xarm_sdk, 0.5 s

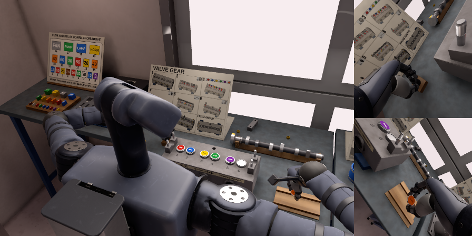R 403 -351 77, 5 -12 -99, 92 38 0, 24, tips 15 26 125, 24 65 126, 6 66 125, -10 41 58, -22 41 53. L 551 220 46, 1 0 -100, -88 48 -1, 13, tips 15 -34 123, 24 -62 125, 6 -61 125, -10 -41 57, -22 -41 52. Base. Camera -323 -330 874, 71 39 -58, 43 -90 -8
right.set_servo_cartesian([403.3, -351.2, 77.1, 179.8, 7.4, 112.6])
right.set_gripper_position(213)
right.move_thumb(15.1, 26.3, 124.5)
right.move_index(24.5, 64.6, 125.8)
right.move_middle(6.4, 66.1, 125.2)
right.move_ring(-9.6, 41.4, 57.9)
right.move_little(-21.6, 40.7, 52.6)
left.set_servo_cartesian([550.5, 219.6, 46.5, -179.6, 0.3, -118.8])
left.set_gripper_position(114)
left.move_thumb(15.3, -33.6, 123.2)
left.move_index(24.2, -62.0, 125.4)
left.move_middle(6.0, -60.8, 124.7)
left.move_ring(-9.5, -40.9, 57.2)
left.move_little(-21.6, -41.0, 51.6)
base.move(0.0, 0.0, 0.0)

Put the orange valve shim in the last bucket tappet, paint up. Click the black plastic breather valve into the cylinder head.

right.set_servo_cartesian([418.3, -275.2, 167.2, 179.7, 7.5, 119.3])
right.set_gripper_position(83)
right.move_thumb(15.8, 35.6, 122.4)
right.move_index(22.9, 60.8, 125.3)
right.move_middle(6.4, 63.2, 124.2)
right.move_ring(-10.6, 42.4, 56.9)
right.move_little(-21.8, 41.5, 51.0)
left.set_servo_cartesian([550.6, 219.6, 46.2, -179.6, 0.2, -118.8])
left.set_gripper_position(0)
left.move_thumb(17.3, -55.2, 115.3)
left.move_index(21.0, -47.7, 120.2)
left.move_middle(6.0, -50.7, 119.7)
left.move_ring(-9.7, -43.2, 55.7)
left.move_little(-21.5, -41.8, 51.1)
